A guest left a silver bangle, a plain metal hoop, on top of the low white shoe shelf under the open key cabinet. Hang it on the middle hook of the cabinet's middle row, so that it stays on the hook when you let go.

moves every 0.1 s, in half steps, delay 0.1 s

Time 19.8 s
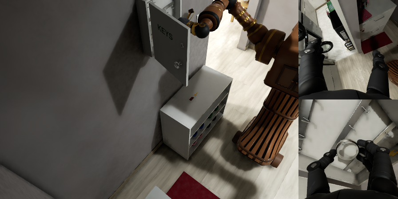C551 R505680543426507567547576544058t500460645i523531646m500536647r477529646e598677574 L758679327444565449460533586126t500576645i523426647m500426647r477426647e816711400

R472502524
R482508517
R491514508
R495514504
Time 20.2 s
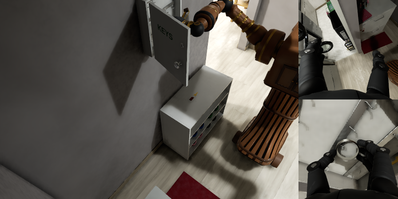C551 R500681548426507567547577544058t500460645i523531646m500536647r477529646e595684577 L758679327444565449460533586126t500576645i523426647m500426647r477426647e816711400

R497510500
hold
hold
R500500503
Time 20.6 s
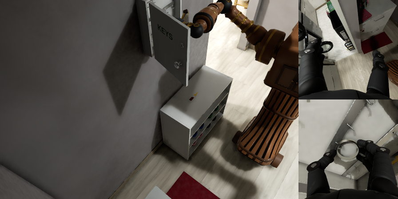C551 R499683548426507567546577544058t500460645i523531646m500536647r477529646e594686578 L758679327444565449460533586126t500576645i523426647m500426647r477426647e816711400

hold
Rt500507500i500497500m500493499
Rt500502500i500499500m500497500
Rt500499500i500501500m500501500r500501500
Rt500498500i500502500m500502500r500503500
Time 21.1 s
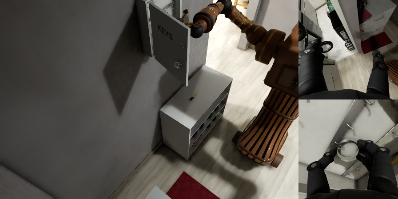C551 R500683548426507567547577544059t500459645i523531646m500536647r477529646e594687578 L758679327444565449460533586126t500576645i523426647m500426647r477426647e816711400

Rt500497500i500504500m500503500r500504500
Rt500496500i500505500m500504500r500505500
R500500500t500492500i500513500m500508500r500514500
Rt500495500r500513500
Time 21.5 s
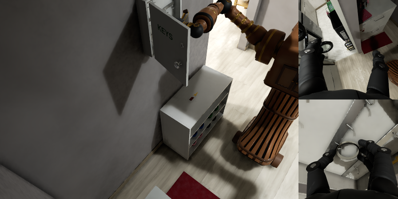C551 R499683548426507567547577544064t500457645i523534646m500539647r477532646e594687578 L758679327444565449460533586126t500576645i523426647m500426647r477426647e816711400

Rt500497500i500509500r500511500
hold
R503500500
R508500496
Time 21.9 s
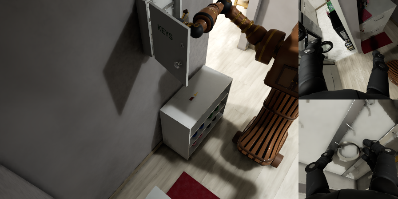C551 R499683548426507567547577544075t500452645i523545646m500546647r477545646e594687578 L758679327444565449460533586126t500576645i523426647m500426647r477426647e816711400

R514500488
R526498475
R539496462
R547492448
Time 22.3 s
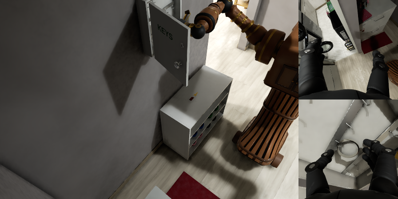C551 R503683545426507567547577544075t500452645i523546646m500546647r477546646e595683577 L757679327444565449460533586126t500576645i523426647m500426647r477426647e816711400

R548492439
R541492441
R536492449
R524494465
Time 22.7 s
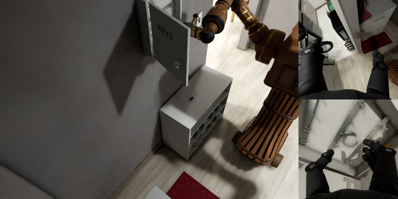C551 R513682531426506567546577544075t500452645i523546646m500546647r477546646e603664563 L758680327444565449460533586126t500576645i523426647m500426647r477426647e816711400

R513498482
R505500494
hold
hold
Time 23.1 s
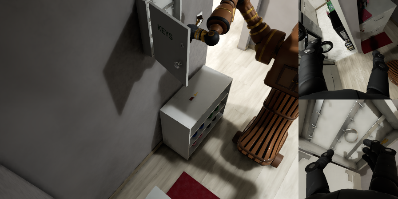C551 R516681527426507567547577544075t500452645i523546646m500546647r477546646e605661559 L758679327444565449460533586126t500576645i523426647m500426647r477426647e816711400

hold
hold
hold
hold
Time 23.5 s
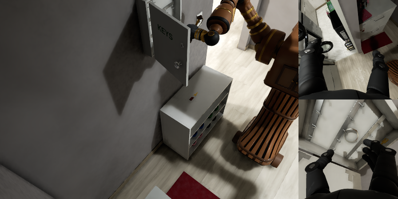C551 R516681527426507567547577544075t500452645i523546646m500546647r477546646e605661559 L758679327444565449460533586126t500576645i523426647m500426647r477426647e816711400

hold
hold
hold
hold
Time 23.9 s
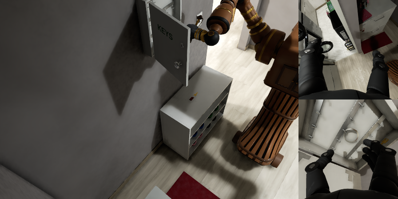C551 R516681527426507567547577544075t500452645i523546646m500546647r477546646e605661559 L758679327444565449460533586126t500576645i523426647m500426647r477426647e816711400

hold
hold
hold
hold
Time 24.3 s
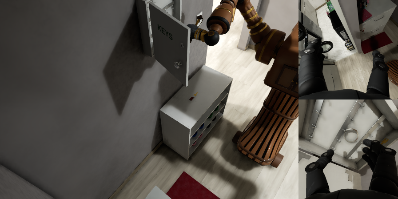C551 R516681527426507567547577544075t500452645i523546646m500546647r477546646e605661559 L758679327444565449460533586126t500576645i523426647m500426647r477426647e816711400

done
